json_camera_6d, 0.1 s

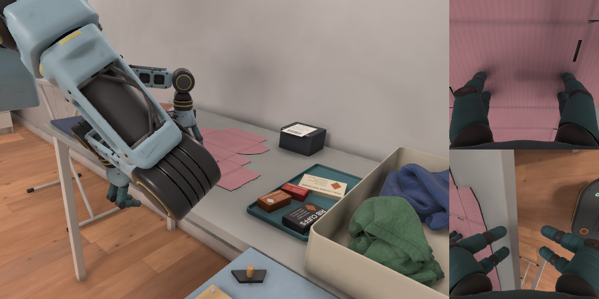R -202 111 794, 29 68 68, -60 68 -42, 46, tips 19 -31 115, 19 31 115, -19 31 115, -19 -31 115. L -134 -4 1030, -4 92 38, -75 -28 60, 112, tips 18 67 131, 19 -66 131, -19 -66 131, -19 67 131. Base. Camera 404, 5 -93 -38
{"right": {"position": [-0.202, 0.111, 0.794], "rotation": [0.746, 0.286, -0.602, -0.601, 0.679, -0.422], "gripper": 0.046, "thumb": [0.019, -0.031, 0.115], "index": [0.019, 0.031, 0.115], "middle": [-0.019, 0.031, 0.115], "ring": [-0.019, -0.031, 0.115]}, "left": {"position": [-0.134, -0.004, 1.030], "rotation": [-0.663, 0.257, -0.703, -0.748, -0.281, 0.602], "gripper": 0.112, "thumb": [0.018, 0.067, 0.131], "index": [0.019, -0.066, 0.131], "middle": [-0.019, -0.066, 0.131], "ring": [-0.019, 0.067, 0.131]}, "base": [0.000, 0.000, 0.000]}

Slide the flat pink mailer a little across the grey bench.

{"right": {"position": [-0.201, 0.111, 0.794], "rotation": [0.746, 0.286, -0.602, -0.601, 0.678, -0.423], "gripper": 0.045, "thumb": [0.019, -0.032, 0.115], "index": [0.019, 0.030, 0.116], "middle": [-0.019, 0.030, 0.116], "ring": [-0.019, -0.030, 0.116]}, "left": {"position": [-0.149, 0.013, 1.010], "rotation": [-0.662, 0.251, -0.707, -0.748, -0.281, 0.601], "gripper": 0.112, "thumb": [0.019, 0.066, 0.131], "index": [0.019, -0.066, 0.131], "middle": [-0.019, -0.066, 0.131], "ring": [-0.019, 0.066, 0.131]}, "base": [0.000, 0.000, 0.000]}
